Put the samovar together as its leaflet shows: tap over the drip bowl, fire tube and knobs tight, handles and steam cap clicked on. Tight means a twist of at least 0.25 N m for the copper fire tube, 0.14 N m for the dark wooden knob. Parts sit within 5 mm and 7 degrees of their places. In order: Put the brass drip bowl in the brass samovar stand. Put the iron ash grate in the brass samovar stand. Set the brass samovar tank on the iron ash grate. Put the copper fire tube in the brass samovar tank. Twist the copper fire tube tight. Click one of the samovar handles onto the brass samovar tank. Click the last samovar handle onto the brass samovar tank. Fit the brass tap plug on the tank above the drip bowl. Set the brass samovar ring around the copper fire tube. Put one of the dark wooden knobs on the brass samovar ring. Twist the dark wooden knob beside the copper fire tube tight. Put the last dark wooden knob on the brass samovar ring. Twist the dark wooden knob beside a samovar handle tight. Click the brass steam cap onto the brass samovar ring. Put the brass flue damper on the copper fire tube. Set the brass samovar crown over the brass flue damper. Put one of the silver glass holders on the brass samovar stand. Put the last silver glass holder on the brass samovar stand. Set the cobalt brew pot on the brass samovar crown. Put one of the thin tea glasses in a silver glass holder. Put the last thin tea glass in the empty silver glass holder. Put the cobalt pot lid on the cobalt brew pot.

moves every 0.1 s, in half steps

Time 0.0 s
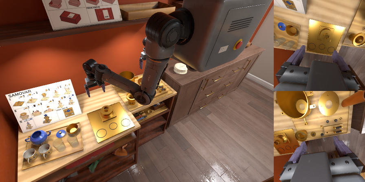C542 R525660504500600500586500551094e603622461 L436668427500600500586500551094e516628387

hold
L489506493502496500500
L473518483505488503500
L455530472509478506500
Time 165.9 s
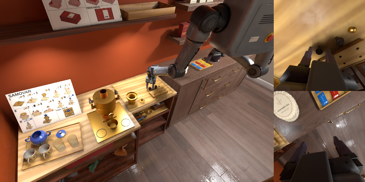C542 R684669548496599515598500522094e713630456 L540731518500600500597500475047e570630446

hold
hold
L500500500500498500466
L500500500
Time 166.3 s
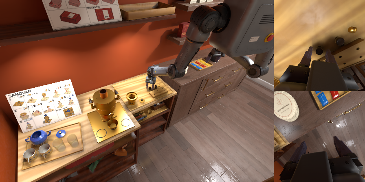C542 R684669548496599515598500522094e713630456 L540732518500600500597500476047e570630446

hold
hold
hold
hold
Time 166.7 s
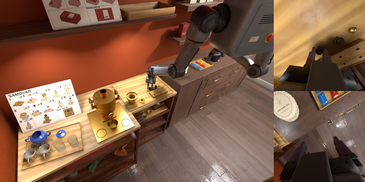C542 R684669548496599515598500522094e713630456 L540732518500600500597500476023e570630446

hold
hold
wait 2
L500482500
L497462497500496500500
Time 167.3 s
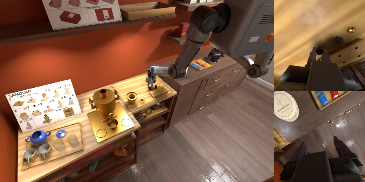C542 R684669548496599515598500522094e713630456 L540729518500600500597500476022e570630445

L482448483500488500500
L462440470500478500500
L447434456500472500500
L438432450500470500500
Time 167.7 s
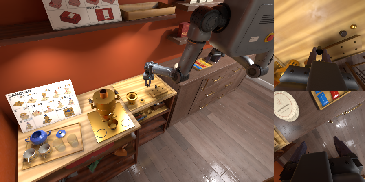C542 R684669548496599515598500522094e713630456 L531715510500600500600500494022e574631437

L435434445500468500500
L434436444500468500500
L432436444500468500500
L430438443501468502500
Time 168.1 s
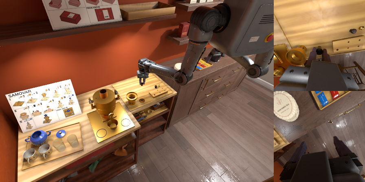C542 R684669548496599515598500522094e713630456 L516701498499600501598500518022e579632434

L431438446501468502500
L431438446501468504500
L431436448503468505500
L429436445504468507500
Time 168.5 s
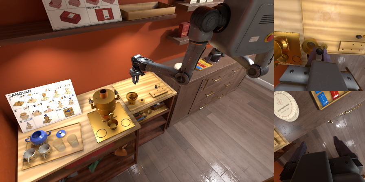C542 R684669548496599515598500522094e713630456 L503688487496600503592502539022e580632436

L430438443506470510500
L430440443506470510500
L429440445506468510500
L427440445505468512500
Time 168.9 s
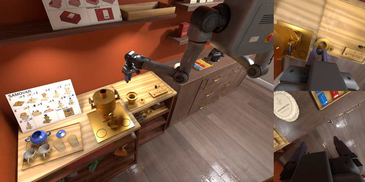C542 R684669548496599515598500522094e713630456 L485673473487599506578506562022e577632438

L426440442505468512500
L424442440503468511500
L424446440503468511500
L424448440504470509500
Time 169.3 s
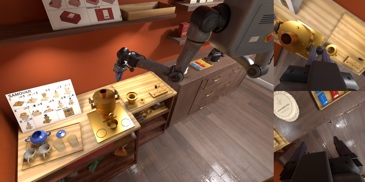C542 R684669548496599515598500522094e713630456 L468660460478597505560509580022e568630438

L425452438505470505500
L423456435503468503500
L421464435504468501500
L422474433502470499500
